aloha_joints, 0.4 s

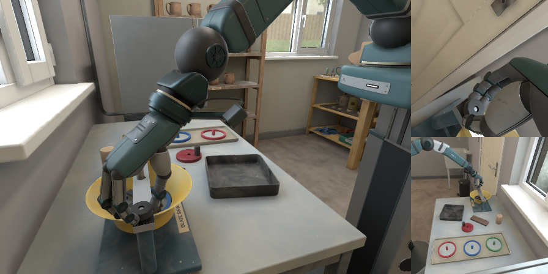R joints -34 63 64 15 -7, 664 422 983, 5 -6 -100, 77 64 0, 20, tips 16 29 124, 24 63 125, 6 65 125. Torso joints 774. Camera 564 688 1198, 2 -93 -36, -100 -2 -1
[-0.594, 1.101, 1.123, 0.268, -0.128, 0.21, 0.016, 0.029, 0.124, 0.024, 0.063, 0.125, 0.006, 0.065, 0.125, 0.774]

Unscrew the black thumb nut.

[-0.591, 1.102, 1.121, 0.269, -0.132, 0.30, 0.016, 0.023, 0.124, 0.023, 0.067, 0.125, 0.006, 0.069, 0.126, 0.774]
